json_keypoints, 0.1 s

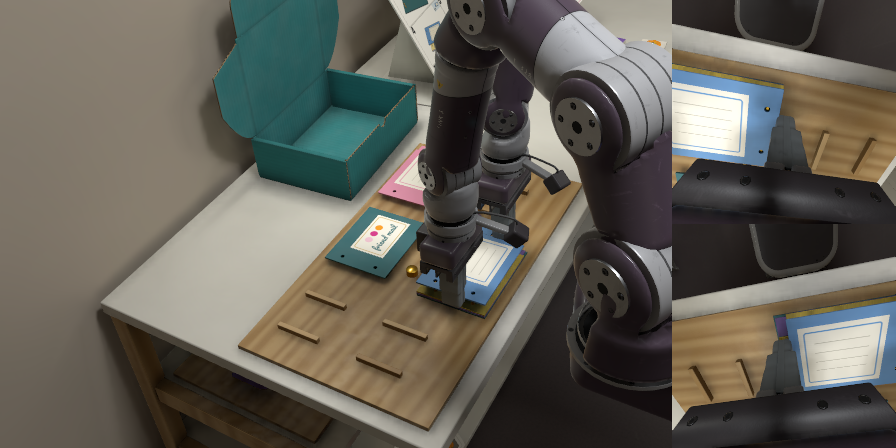R 325 -89 44, -1 -1 -100, -2 100 -1, 0. L 331 67 44, -1 2 -100, -1 100 2, 0. Base. Camera -53 789 862, 48 -61 -63, -83 -54 -11
{"right": {"points": [326.4, -88.2, 164.2, 325.5, -99.2, 44.3, 325.1, -79.2, 44.1]}, "left": {"points": [331.8, 65.3, 163.8, 330.9, 77.3, 44.0, 331.1, 57.3, 43.7]}, "base": [0.0, 0.0, 0.000]}

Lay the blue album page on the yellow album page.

{"right": {"points": [327.5, -85.4, 160.5, 327.6, -94.7, 40.4, 327.3, -74.3, 40.5]}, "left": {"points": [332.9, 62.5, 160.1, 332.5, 72.6, 40.1, 332.7, 52.4, 40.1]}, "base": [0.1, 0.1, 0.000]}
